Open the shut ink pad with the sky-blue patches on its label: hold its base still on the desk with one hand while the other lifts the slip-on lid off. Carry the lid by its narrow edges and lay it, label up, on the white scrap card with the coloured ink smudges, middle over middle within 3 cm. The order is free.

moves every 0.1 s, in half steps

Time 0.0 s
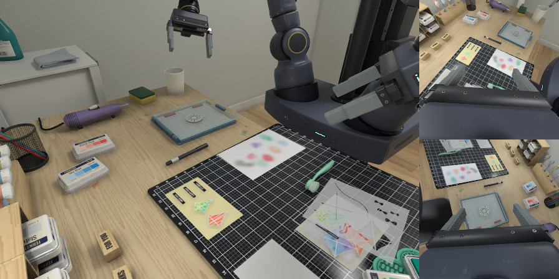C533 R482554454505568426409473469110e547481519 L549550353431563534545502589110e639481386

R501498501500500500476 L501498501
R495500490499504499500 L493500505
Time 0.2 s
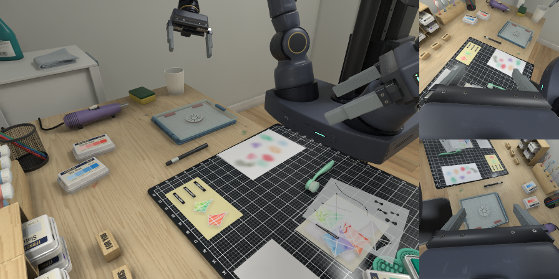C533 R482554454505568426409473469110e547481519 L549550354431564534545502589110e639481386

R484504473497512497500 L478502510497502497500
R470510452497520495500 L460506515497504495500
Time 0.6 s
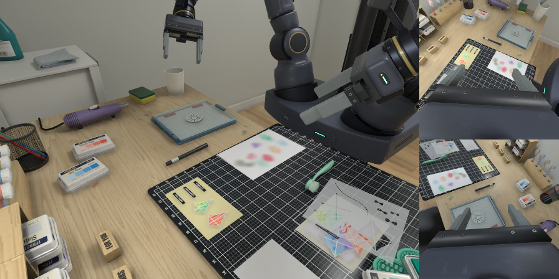C533 R476556445498566425405476481086e542482517 L541551356433566535547502588110e635482383

R447520421495536493500 L429514525494506492500
R444524418494536492500 L424516528494508492500
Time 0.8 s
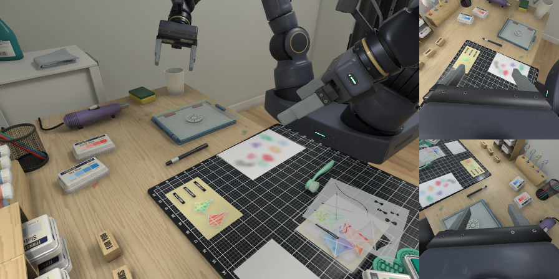C533 R471558436491565425403478494086e537483515 L533553359436569535549502587110e630483379

R444526418494536492500 L422516527494508492500
R446528420494538492500 L422516527495506490500
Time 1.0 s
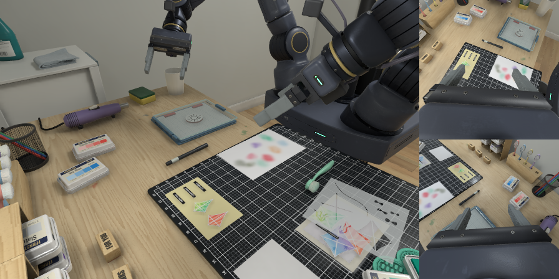C533 R463562425481564425402483510086e531485510 L523556362441572535553502585110e624484376

R446530420494538492500 L424518528495506490500
R444532421494538492500 L424522528494508492500
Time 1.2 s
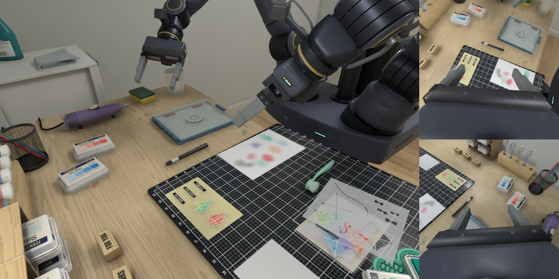C533 R458565417474563427404486523086e525487505 L514558365445575535555501583110e616486374

R443536425495538493500 L424522528494508492500
R443538425495538493500 L422522530494508492500
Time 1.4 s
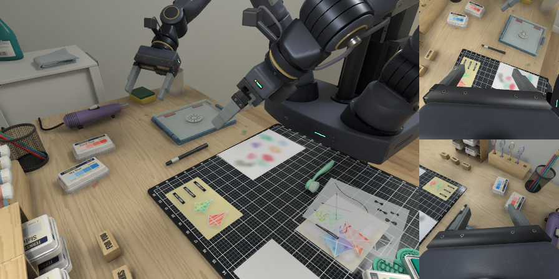C533 R451570409466563430407490537086e521489497 L506560368448578536558501582110e608488372

R445542427494538492500 L424524528494506492500
R445544430493536493500 L426526526494506492500
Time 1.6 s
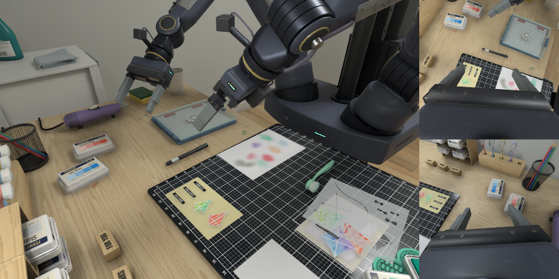C533 R446574401459563434413494549086e517492488 L497563371452580535560501580110e600491372

R444548431494538492500 L426526526494506492500
R445546438495534493500 L433524524495506493500
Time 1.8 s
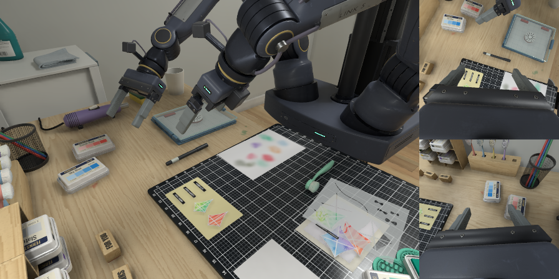C533 R441578396454563437418497557086e515497476 L491566373455582535561501579110e591495373

R451546440496530496500 L439522523497506495500
R458544451497520497500 L447520520
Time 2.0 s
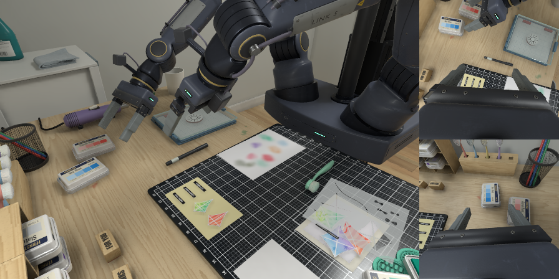C533 R435585387448563443426500567086e515502465 L483569376458584535564500577110e583499374

R468534464 L460516515
R479520479 L475508510
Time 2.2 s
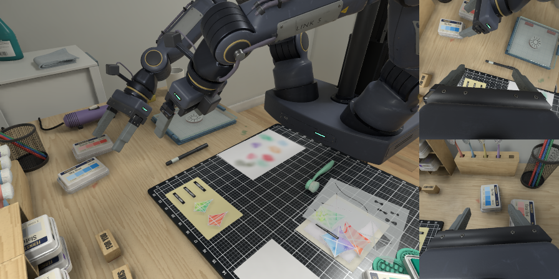C533 R432588384447563443427500568086e515506458 L480570377458584535563500577110e579501375

R492510491 L489502506
hold
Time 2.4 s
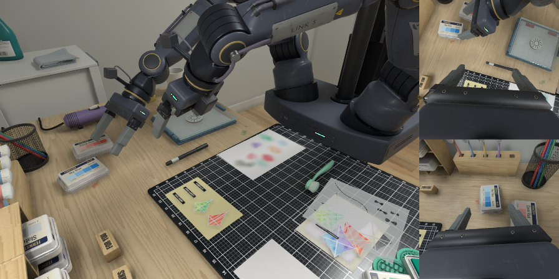C533 R431589383447563443427500568086e514508457 L478571377458584535563500577110e577502375

hold
R501496501500502500500
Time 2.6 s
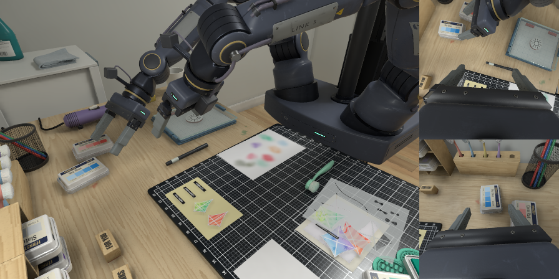C533 R431589383447563443427500568086e514508457 L478571377458584535563500577110e577502375

R501498501
R501498501 L503498500
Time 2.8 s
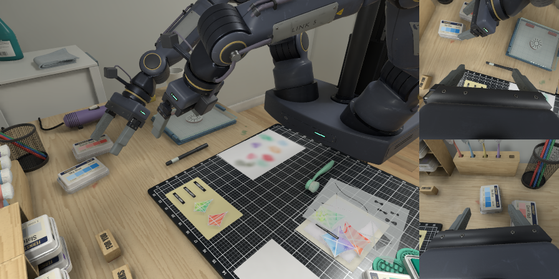C533 R431589383447563444428500569086e514508456 L478571377458584535563500577110e577502375

hold
hold
R500500500500500500497
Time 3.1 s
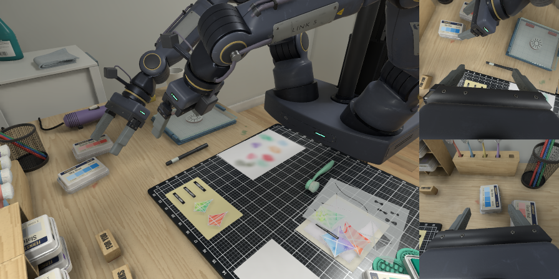C533 R431589383447563444428500569086e514508456 L478571377458584535563500577110e577502375

R494510495
R488524489
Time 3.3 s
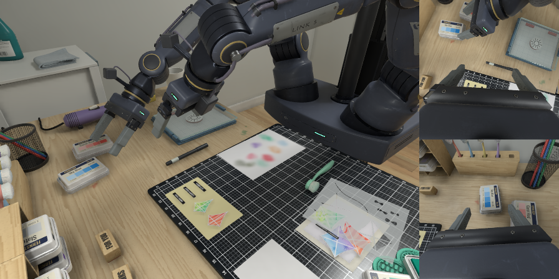C533 R430590383447563444428500569086e514509455 L478571377457584535563500577110e577502375

R482534487 L501498501
R481536486499500501500
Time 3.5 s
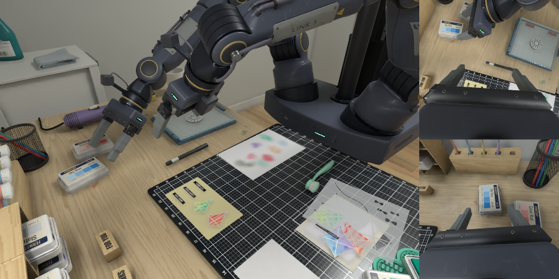C533 R429593382447563444428500569083e512513454 L478571377457584535563500577110e577502375

R484534485
R485532487
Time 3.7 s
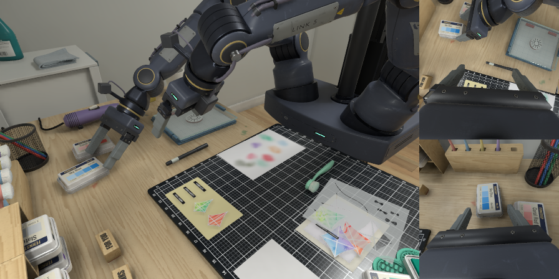C533 R426598380446563444428500569083e510517452 L478571377458584535563500577110e577502375

R491524489
R494518495
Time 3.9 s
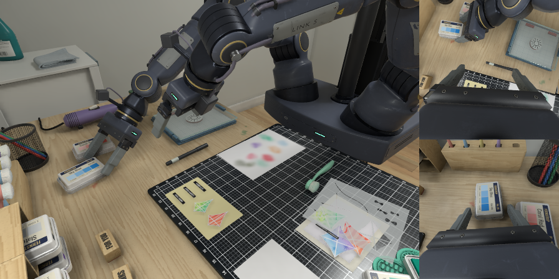C533 R425601378447563444428500569083e508520451 L478571377457584535563500577110e577502375

R497508497
hold
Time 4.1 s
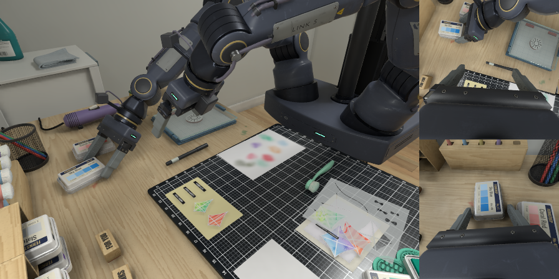C533 R424602378446563444428500569083e508522451 L478571377458584535563500577110e577502375

hold
R503498503500500500477
hold
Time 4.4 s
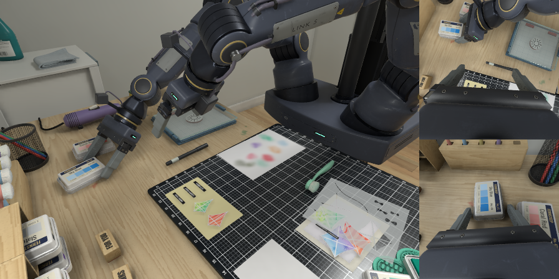C533 R424602378446563444428500569083e508522451 L478571377458584535563500577110e577502375

hold
hold
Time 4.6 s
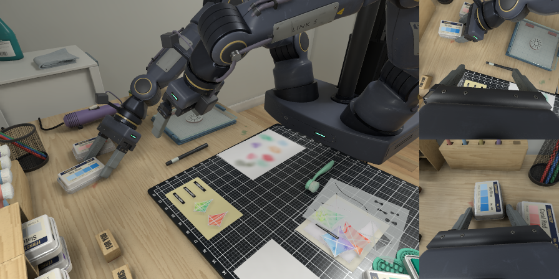C533 R424602378446563444428500569071e508522451 L478571377458584535563500577110e577502375

hold
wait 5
R501496501
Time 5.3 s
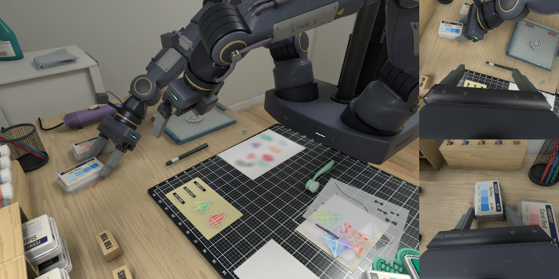C533 R424602378446563444428500569070e508522451 L478571377458584535563500577110e577502375

hold
hold
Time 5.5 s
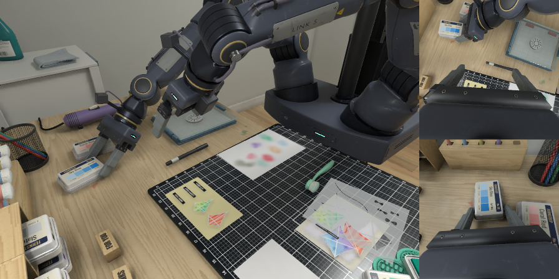C533 R424602378447563444428500569070e508522451 L478571377458584535563500577110e577502375

R522496511500498500500 L484502499
R542494524 L464506495
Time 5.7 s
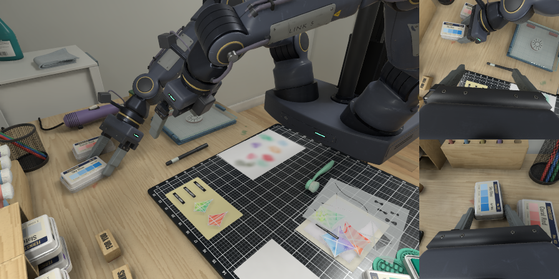C533 R427602379447563443427500568070e508520452 L476571377457584535563500577110e576503375

R560494535500496500500 L446512497499500499500
R573496541500494500500 L436518499
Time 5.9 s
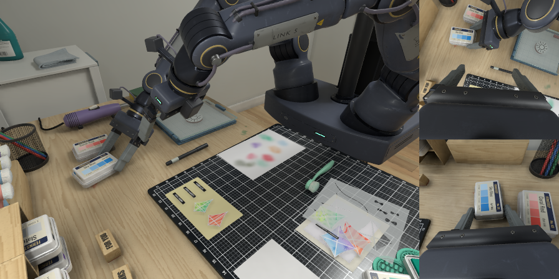C533 R431601382447563443427500568070e506516460 L472572376458584535563500577110e571508376

R585498546500494500500 L427528507
R589498547500494500500 L424538513
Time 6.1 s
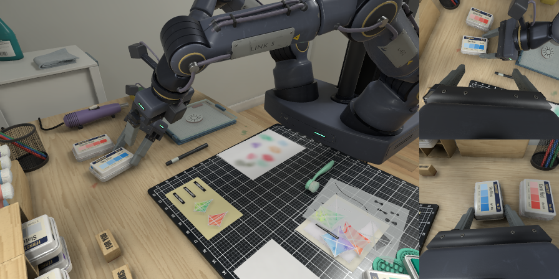C533 R442601388449563442425500566070e503513471 L462576377458584534564500577110e564515378

R583500542500494500500e487486572 L435550528
R572502537500494500500e493490550 L453556538
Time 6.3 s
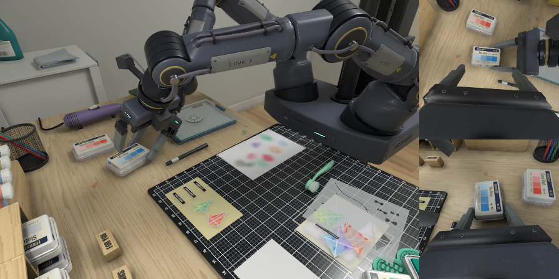C533 R451601392450563441423500564070e501511479 L455582380459584535564500577110e556525381

R554504527 L471550541
R539504519500498500500 L488542540
